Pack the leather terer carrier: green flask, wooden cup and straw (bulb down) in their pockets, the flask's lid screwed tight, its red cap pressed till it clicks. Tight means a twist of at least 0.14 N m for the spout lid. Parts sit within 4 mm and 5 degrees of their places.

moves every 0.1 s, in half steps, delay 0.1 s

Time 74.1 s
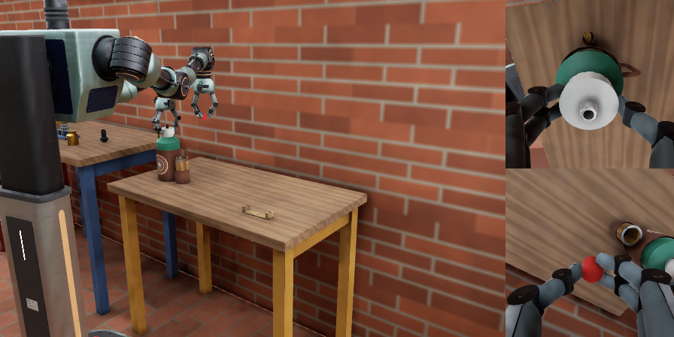C517 R444587720500600499400500509013t500485645i512515645m488516645e425549645 L401607738500600500576500565052t500535645i512466646m488467646e353559674

L497504497502550499500i500519496
L497504497502580499500
L497504497500602500500
L497504497500608500500
L497504497500606500500
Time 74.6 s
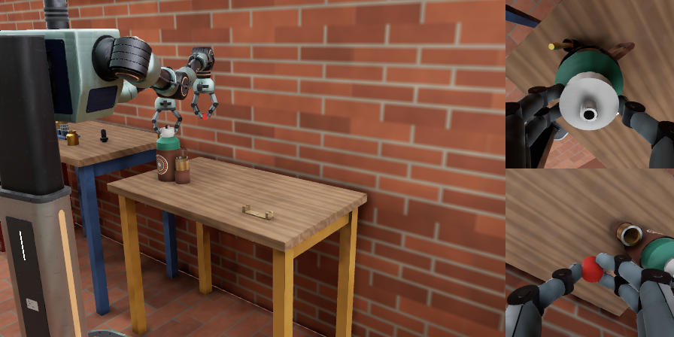C517 R444587720500600500400500509013t500485645i512515645m488516645e425549645 L401607738500600500600500506051t500535645i512466646m488467646e353559674

L497504497500610500500
L497504499500608500500
L497504499500608500500
L499504498500610500500
L499504498500610500500
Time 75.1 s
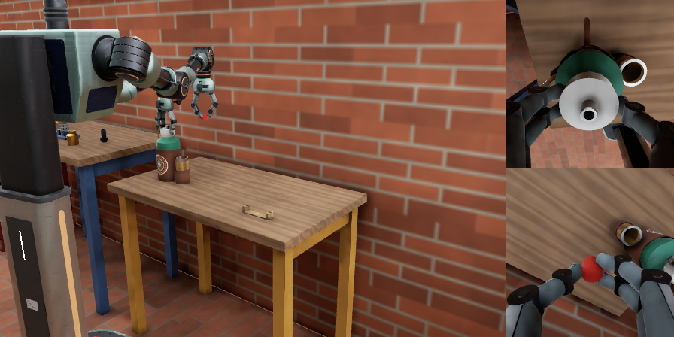C517 R444587720500600500400500509013t500485645i512515645m488516645e425549645 L401607738500600500559500419051t500534645i512466646m488467646e353559674

L499504498499608498500
L498504496499608498500
L498504496500610500500
L500504496500610500500
L500504496500610500500
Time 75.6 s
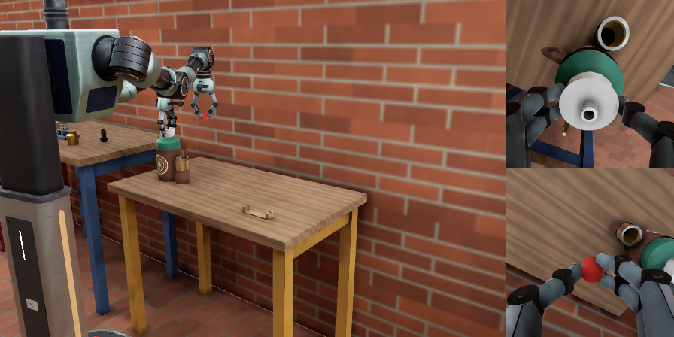C517 R444587720500600500400500509013t500485645i512515645m488516645e425549645 L401607738500600500464500407051t500534645i512466646m488467646e353559675

L500504496500608500500
L500504496500606500500
L499504494500608500500
L499504494498610501500
L499504494498610501500
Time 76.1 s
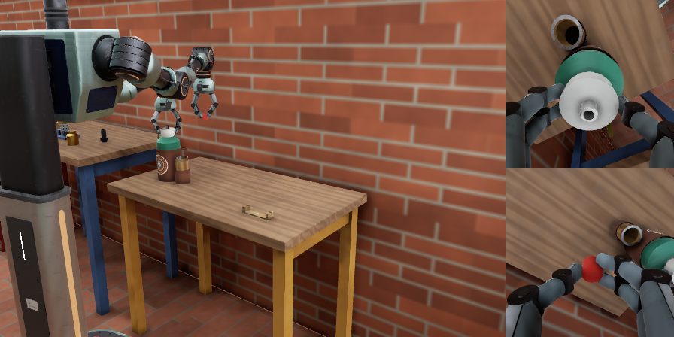C517 R444587720500600500400500509013t500485645i512515645m488516645e425549645 L401607738500600500402500480051t500534645i512466646m488467646e353559675

L499504494500610500500
L499504494500608500500
L499504494500608500500
L498504494500610500500
L498504494500610500500
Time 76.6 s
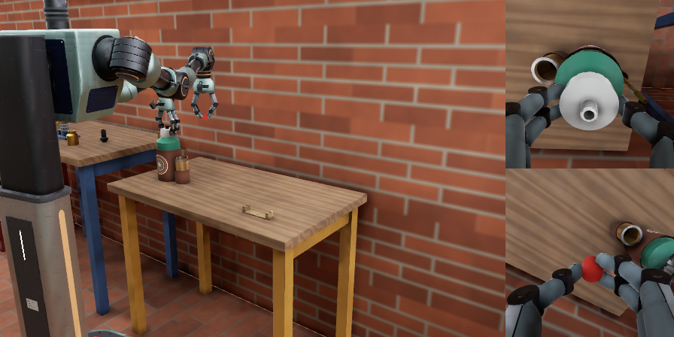C517 R444587720500600500400500509013t500485645i512515645m488516645e425549645 L401608738500600500431500572051t500535645i512466646m488467646e353559675

L498504494501608502500
L498504494501608502500
L498504494500608500500
L496502495500590500500t500488498i500510499m500509499
L496500495500556500500t500499500i500500501m500500501
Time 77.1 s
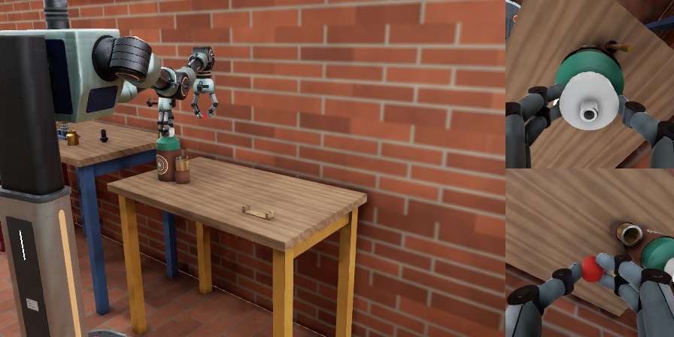C517 R444587720500600500400500509013t500485645i512515645m488516645e425549645 L401608738500600500523500597051t500535645i512466646m488467646e353559674

L497498497500530500500t500501500i500498500m500499500
Lt500502500i500497500m500497500
Lt500503500i500496500m500496500
Lt500507500i500493500m500492500
Lt500508500
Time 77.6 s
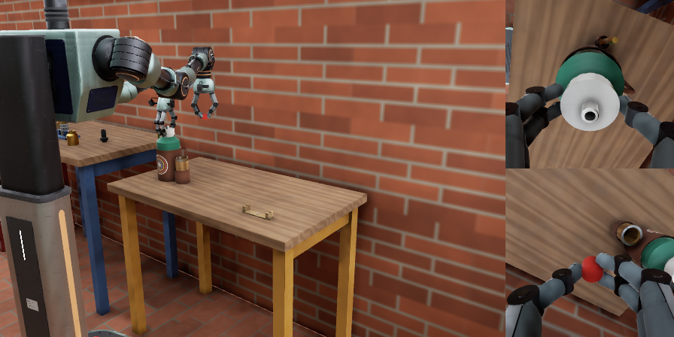C517 R444587720500600500400500509013t500485645i512515645m488516645e425549645 L401608738500600500542500591059t500539645i512462647m488463646e353559674

Lt500505500i500496500
L498496496500498500500
L498496496500484500500
L498496496500466500500
L498498496500436500500
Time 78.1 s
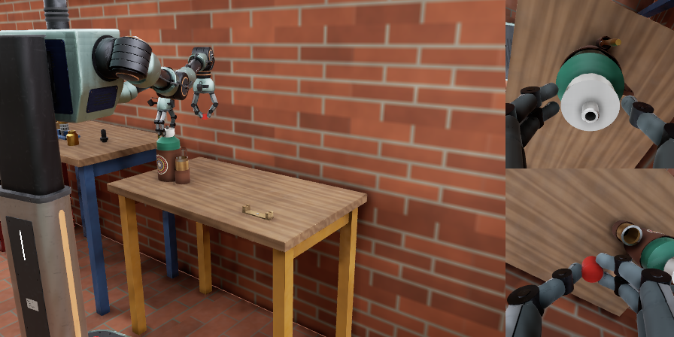C517 R444587720500600500400500509013t500485645i512515645m488516645e425549645 L401607738500600500534500594070t500545645i512457647m488458646e353559674

L498498496500408500500
L498496496500396500500
L498496496500392500500
L498498496500396500500
L498498496500394500500
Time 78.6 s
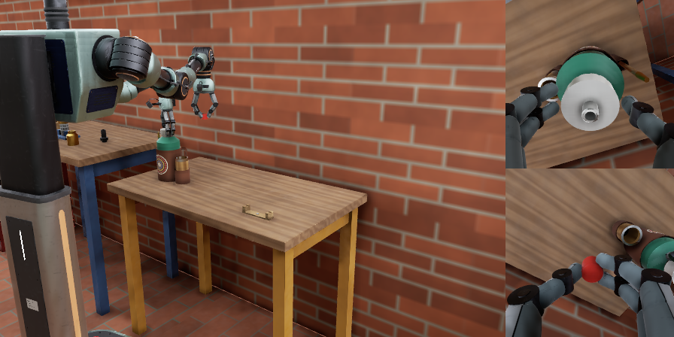C517 R444587720500600500400500509013t500485645i512515645m488516645e425549645 L401607738500600500449500586070t500545645i512457647m488458646e353559674

L499498498500394500500
L499498498500394500500
L497498497500394500500
L497496497502394499500
L497496497502392499500
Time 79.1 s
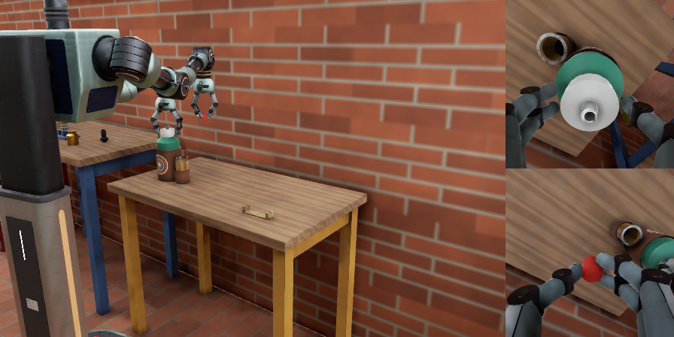C517 R444587720500600499400500509013t500485645i512515645m488516645e425549645 L401607738500600500400500503070t500545645i512457647m488458646e353559674

L498498496499396498500
L498500496499394498500
L498498496500392500500
L498498496500392500500
L498498496500398500500t500495500i500504500m500504500
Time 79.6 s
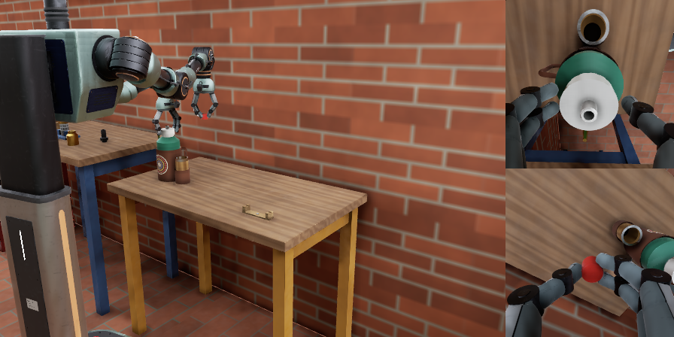C517 R444587720500600499400500509013t500485645i512515645m488516645e425549645 L401607738500600500442500418070t500545645i512457647m488458646e353560674

L498498496500426500500t500488500i500512500m500512500
L498498496500460500500t500488500i500512500m500512500
L498498496500482500500t500492500i500507500m500507500
Lt500495499i500503499
Lt500486497i500509498m500510498
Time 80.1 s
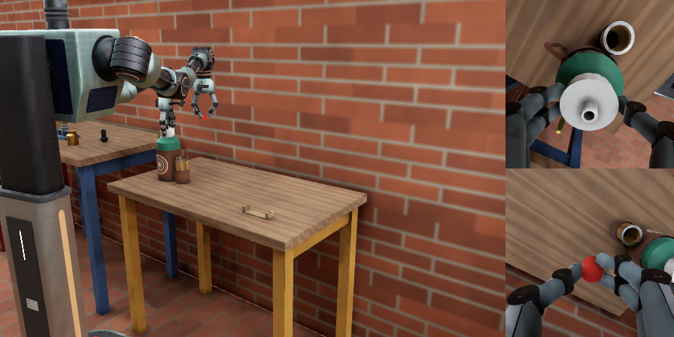C517 R444587720500600500400500509013t500485645i512515645m488516645e425549645 L401607738500600500487500401054t500536646i512465647m488465647e353559674

Lt500477494i500516496m500517496
L499498498500502500500
L497506499500516500500t500476493i500519496m500520496
L497516497502532499500
L497520497500554500500
L497520497498572501500
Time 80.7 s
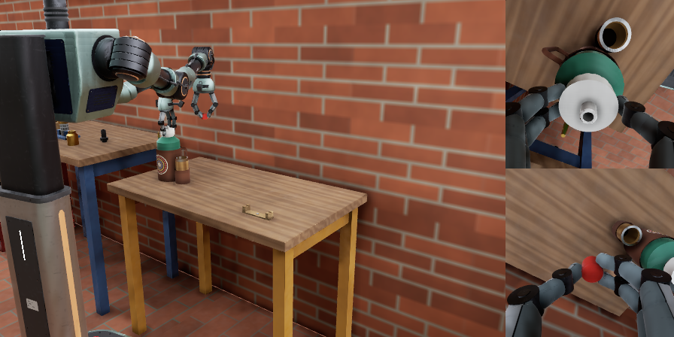C517 R444587719500600500400500509013t500485645i512515645m488516645e425549645 L401608738501600501470501405052t500534645i512466646m488466646e353560674

L497522499498580501500
L499522498498580501500
L498522496498580501500
L498522496498580501500
L498522496498582501500
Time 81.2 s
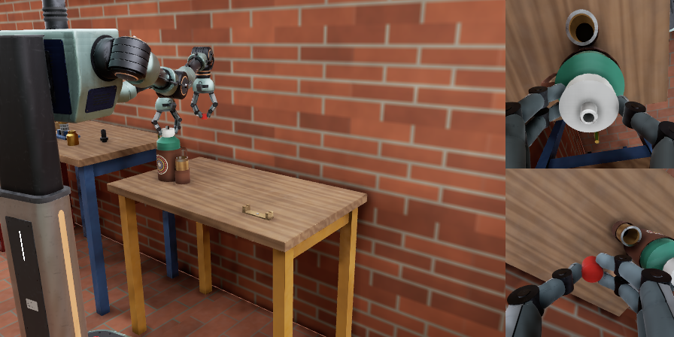C517 R444587719500600500400500509013t500485645i512515645m488516645e425548645 L401608738501600500414501449052t500535645i512467646m488466646e353559675

L498524496498580501500
L498522496498580501500
L498522494498582501500
L498522496498582501500
L498522494498580501500
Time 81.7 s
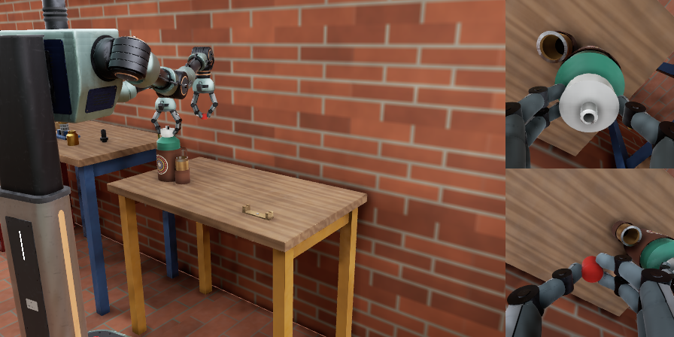C517 R444587719500600500400500509013t500485645i512515645m488516645e426548645 L401608738501600500402501521052t500535645i512467646m488466646e353558675

L498522494498574501500
L498522494498570501500
L498522494498566501500
L498522494499564503500
L498522494499564503500
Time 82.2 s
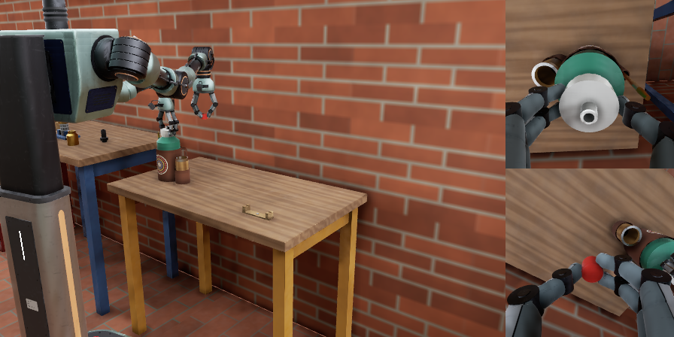C517 R444587719500600500400500509013t500485645i512515645m488516645e426548645 L401608738501600500435500576052t500535645i512467646m488466646e353558675

L498524494498566501500
L498522494498566501500
L498522494499562503500
L500500500500482500500
hold
